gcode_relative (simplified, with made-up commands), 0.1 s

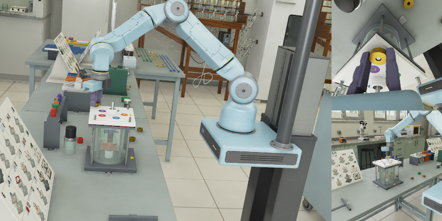R 635 24 984, 0 0 -100, -56 -83 0, 25. Base. Camera 664 1474 1421, -19 -94 -29, -98 16 12

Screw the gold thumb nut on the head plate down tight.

G91 G1 X-0.9 Y0.6 Z0.0 A0.0 B0.0 C-6.6 S15.1
